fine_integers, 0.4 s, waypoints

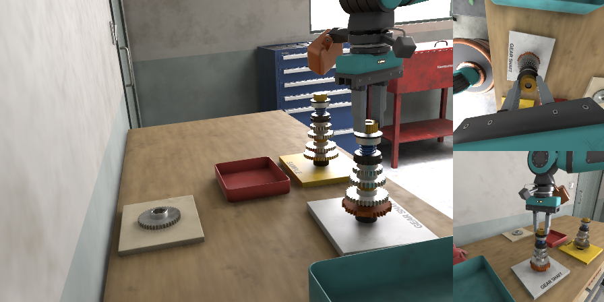R 459 450 203, -1 0 -100, 76 65 0, 32. Camera 554 1173 402, 21 -93 -32, -98 -19 -8
45871,45016,20286,-13177,-28462,14,3224

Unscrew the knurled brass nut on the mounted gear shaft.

45811,45048,20355,3296,-31211,-45,0
